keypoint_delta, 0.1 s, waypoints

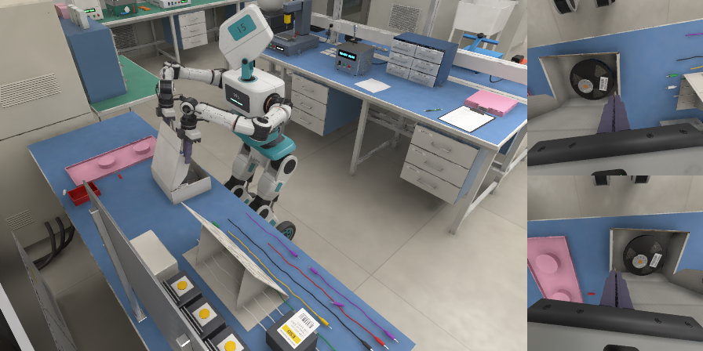R -478 902 1431, -14 98 -12, 50 -4 -87, 2. L -347 903 1248, -16 98 -10, 66 3 -75, 2. Base. Camera 1909, 0 62 78, 100 0 0

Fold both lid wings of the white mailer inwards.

R548540533455482465451482473 L547538533452483474458482467 B500500500
